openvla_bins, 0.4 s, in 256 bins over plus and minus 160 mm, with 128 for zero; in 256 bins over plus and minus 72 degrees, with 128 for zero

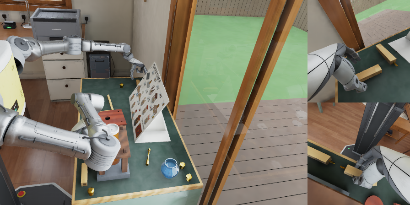R -335 216 1121, 20 90 38, -96 25 -9, 20, tips 16 32 134, 26 67 135, 7 69 135, -11 44 69. L -107 -176 1654, -2 94 35, -98 6 -21, 73, tips 11 -6 134, 26 -95 136, 7 -95 135, -11 -43 71. Base. Camera 866, 9 -82 -57

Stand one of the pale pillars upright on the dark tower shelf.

126 111 114 129 129 129 10 129 135 125 127 122 125 128 123 126 128 128 126 128 128 128 128 128 128 180 128 128 128 128 128 128 128 128 128 128 128 128 128 128 128
